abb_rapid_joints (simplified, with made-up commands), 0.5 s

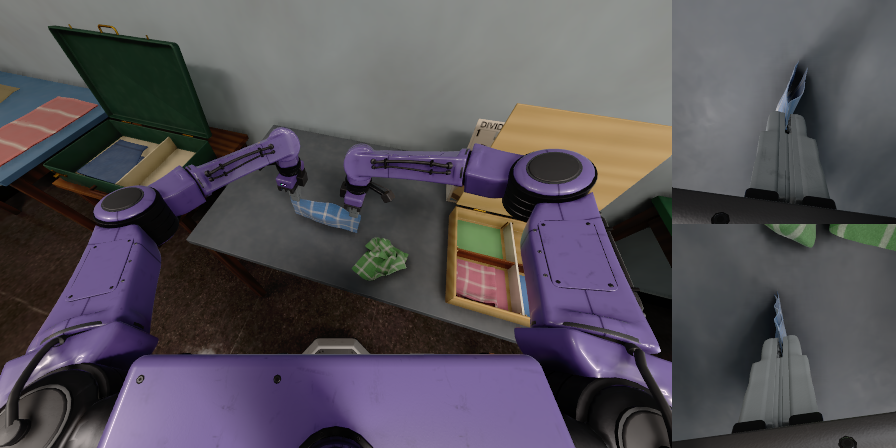R joints 98 19 65 83 -55 -81 11, 535 -59 128, 0 0 -100, -95 31 0, 2. L joints 82 25 88 69 -65 -99 -34, 601 132 129, 1 0 -100, 95 -32 1, 2. Torso joints 807. Base. Head 0 57. Camera 120 -1 709, 54 0 -84, 0 -100 0
T_ROB_R: MoveAbsJ [98.4,19.4,64.9,83.0,-55.5,-81.5,11.5], v10, fine, tool0;
T_ROB_R: g_MoveTo 2.1;
T_ROB_L: MoveAbsJ [82.1,25.4,88.2,69.4,-64.8,-98.8,-33.6], v10, fine, tool0;
T_ROB_L: g_MoveTo 2.2;
Set_torso [806.8];
Set_base [0.0,0.0,0.0];
Set_head [-0.1,57.4];

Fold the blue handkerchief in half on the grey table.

T_ROB_R: MoveAbsJ [99.8,17.9,59.1,98.7,-70.2,-72.6,28.3], v150, fine, tool0;
T_ROB_R: g_MoveTo 2.7;
T_ROB_L: MoveAbsJ [76.9,40.9,86.7,94.9,-78.9,-88.5,-25.9], v300, fine, tool0;
T_ROB_L: g_MoveTo 5.0;
Set_torso [807.6];
Set_head [-0.1,57.3];
